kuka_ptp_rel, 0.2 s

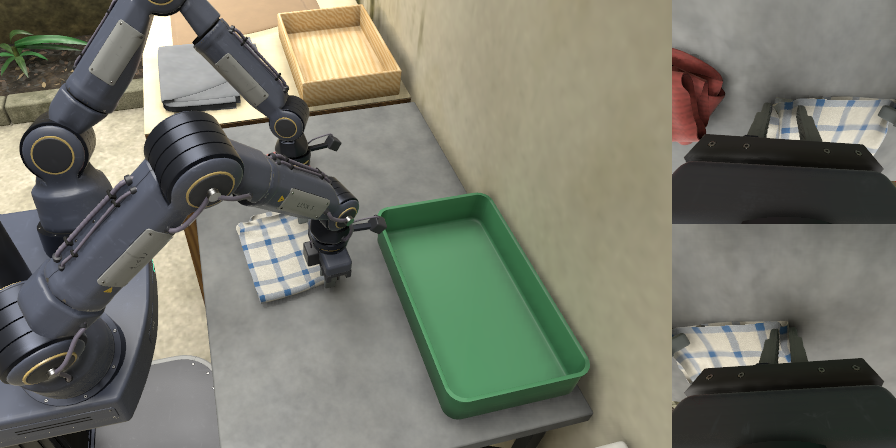R joints -23 54 -8 88 -9 43 19, 503 -31 834, -1 11 -99, 10 -99 -11, 14. L joints 0 43 3 100 -23 38 26, 482 154 836, 2 -14 -99, 10 -98 15, 37. Torso joints 504. Base. Camera 357 -705 1714, 16 67 -73, 97 -23 0

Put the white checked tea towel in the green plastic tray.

R: PTP_REL {A1 2.00, A2 -0.20, A3 1.94, A4 0.14, A5 1.36, A6 -0.86, A7 -1.79}
R: GRIP(6.7)
L: PTP_REL {A1 2.98, A2 0.00, A3 2.54, A4 0.12, A5 2.04, A6 -0.96, A7 -2.71}
L: GRIP(30.0)
